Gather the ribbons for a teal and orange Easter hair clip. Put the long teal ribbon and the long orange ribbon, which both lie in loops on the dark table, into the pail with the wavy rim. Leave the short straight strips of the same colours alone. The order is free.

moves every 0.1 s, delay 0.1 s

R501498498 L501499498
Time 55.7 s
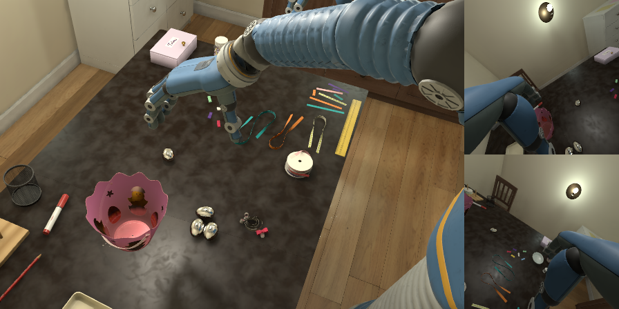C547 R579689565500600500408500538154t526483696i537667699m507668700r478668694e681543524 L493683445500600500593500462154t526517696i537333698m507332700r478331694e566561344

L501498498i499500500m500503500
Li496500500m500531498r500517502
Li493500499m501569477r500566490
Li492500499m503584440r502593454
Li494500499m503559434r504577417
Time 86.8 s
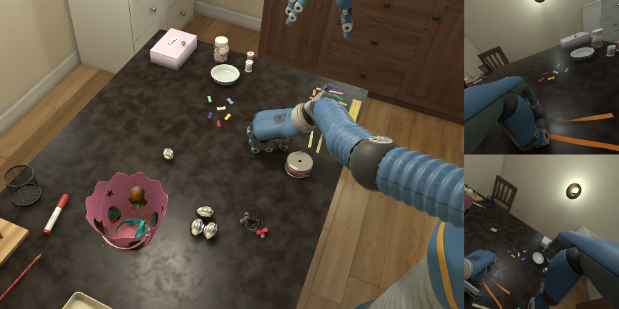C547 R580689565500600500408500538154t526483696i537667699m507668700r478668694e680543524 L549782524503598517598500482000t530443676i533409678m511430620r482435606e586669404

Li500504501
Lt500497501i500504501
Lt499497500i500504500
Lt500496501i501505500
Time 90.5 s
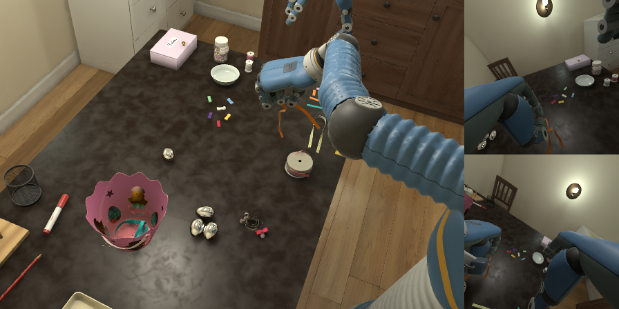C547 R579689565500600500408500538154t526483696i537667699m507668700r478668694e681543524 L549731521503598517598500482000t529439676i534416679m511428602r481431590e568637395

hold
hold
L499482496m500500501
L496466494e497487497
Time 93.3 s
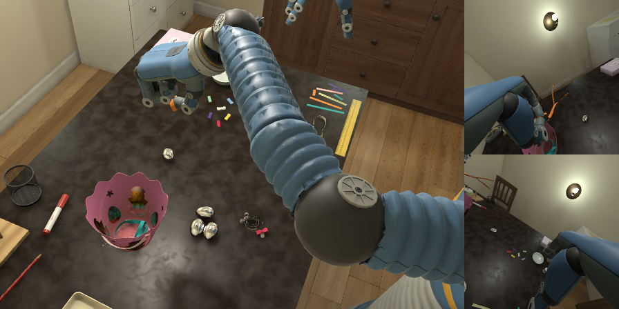C547 R579689565500600500407500538154t526483696i537667699m507668700r478668694e681543525 L475679451496600507592506462000t529438676i534416679m511428601r481431590e543610327

L461498459499502502500e499511486
L464498461499502503500
L469498466499502503500
L473498470499502503500
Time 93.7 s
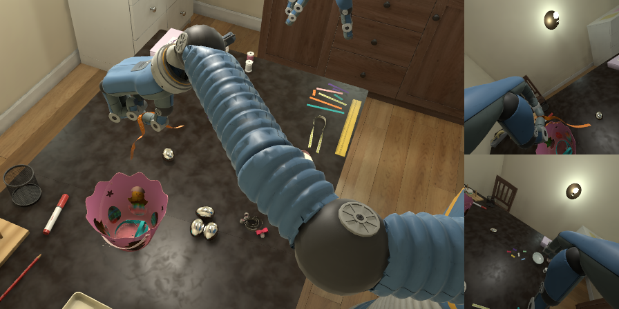C547 R579689565500600500407500538154t526483696i537667699m507668700r478668694e682543525 L460679438495600505590507458000t529438676i534416678m511428601r481431590e542612319

L479498476
L483498481
L489498487500500501500
L493498491
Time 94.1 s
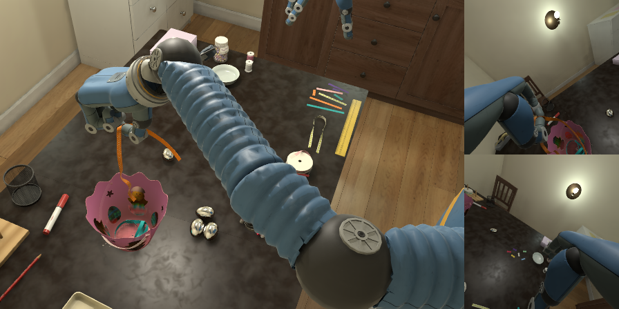C547 R579689565500600500408500538154t526483696i537667699m507668700r478668694e682543525 L451679429493600504589508456000t528438676i534416678m511428601r481431590e543613315

hold
L500499497500500501500t502494498i501506497
Lt502496499i501504498
L501498498m500500501r500500501
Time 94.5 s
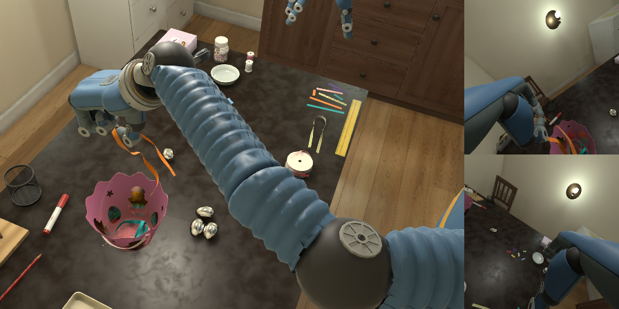C547 R579689565500600500407500538154t526483696i537667699m507668700r478668694e682543525 L449679427493600504589509455000t528438676i534416678m511428601r481431590e543613314

Lt501497499m500500502r500501502
Li500504498m500501503
Lr500501502
hold
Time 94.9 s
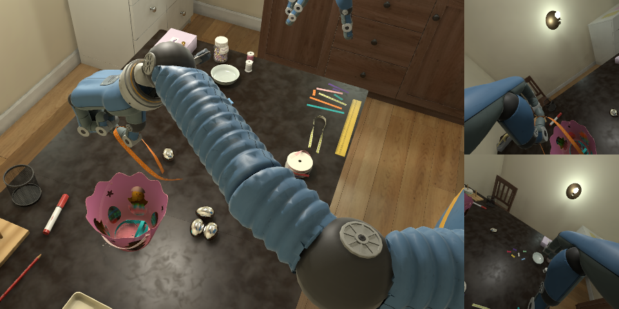C547 R579689565500600500407500538154t526483696i537667699m507668700r478668694e682543525 L449679427492600504589509455000t529439676i534416679m511428603r481432592e543613314

L502499498500501500500m500500501
hold
hold
hold
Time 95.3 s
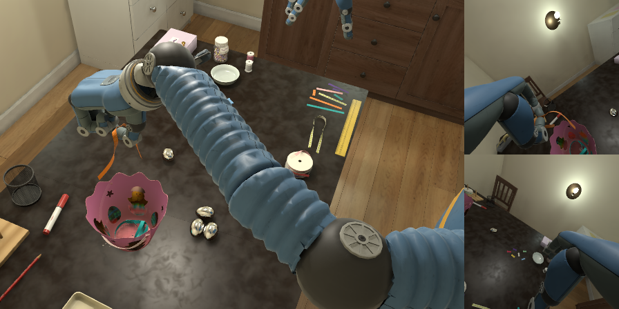C547 R579689565500600500408500538154t526483696i537667699m507668700r478668694e682543525 L449679427492600504589509455000t529439676i534416679m511429605r481432593e543613314

hold
hold
hold
hold
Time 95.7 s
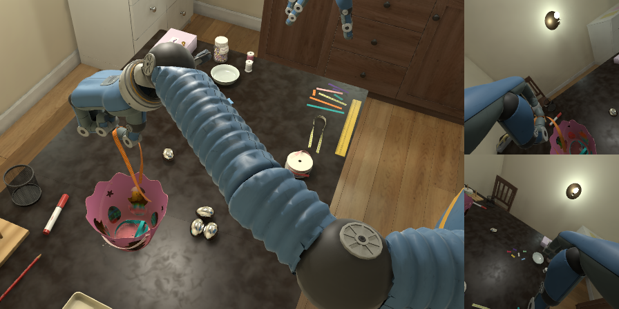C547 R579689565500600500408500538154t526483696i537667699m507668700r478668694e682543525 L449679427492600504589509455000t529439676i534416679m511429605r481432593e543613314

L502509499
L502521499
L502537498i501504498e496523509
L501545498e496529508
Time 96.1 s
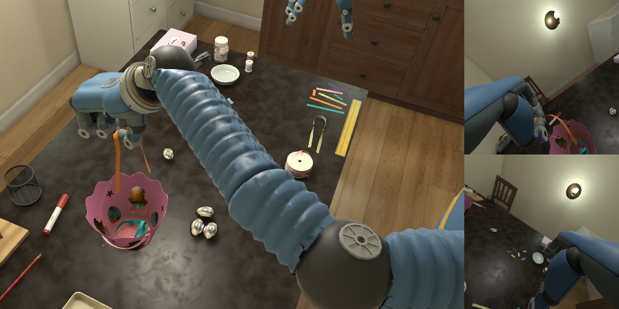C547 R580689565500600500408500538154t526483696i537667699m507668700r478668694e682543525 L449682427492600504589509455000t529439676i534416679m511429605r481432593e542614314

L501553498
L501557498t501496499
L501560498i501505498m500499498r500499499
L502561499t502495498i501506497r500499498
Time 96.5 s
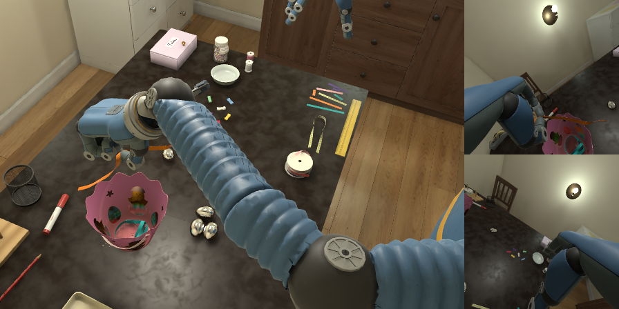C547 R579689565500600500407500538154t526483696i537667699m507668700r478668694e681543525 L449700427493600504589508455000t529439676i534416679m511429605r481432593e542623314

L502561499t502494498m500499498e499537514
L502562499i501507496m500500498r500500498
L501561498t502493497
L501558498
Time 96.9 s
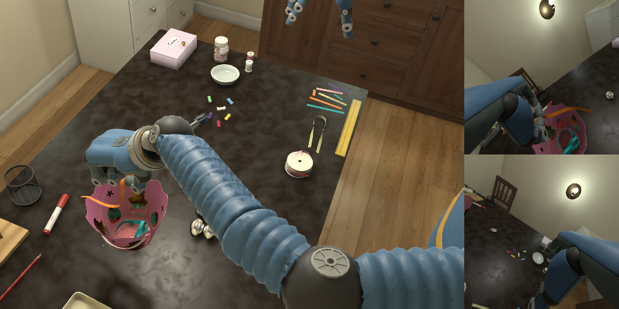C547 R580689565500600500408500538154t526483696i537667699m507668700r478668694e682543525 L449723427493600504589508455000t529438676i534416679m511428602r481431591e541634317

L501551498
L501545498e503531518
L501535498e503528516
L501526499
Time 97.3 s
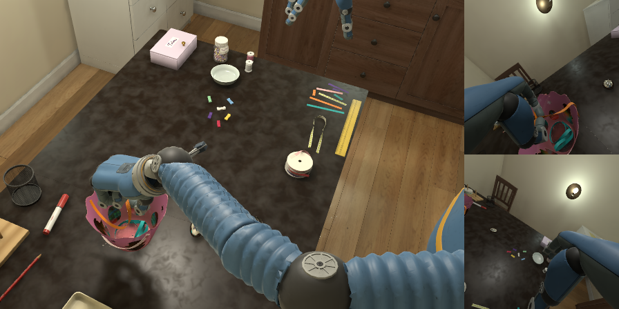C547 R579689565500600500408500538154t526483696i537667699m507668700r478668694e682543525 L449743427493600504589508454000t529438676i534416679m511428601r481431590e542643321

L502514499
hold
Li501506497
L501498498t501495498
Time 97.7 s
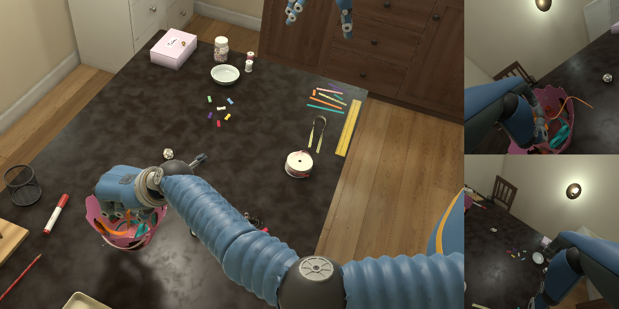C547 R579689565500600500408500538154t526483696i537667699m507668700r478668694e682543525 L449750427493600504589508455000t529438675i534416679m511428601r481431590e543648322

Lt501497499i500504498
Lm500500501r500500501
Lm500500502r500501502
Lm500501503
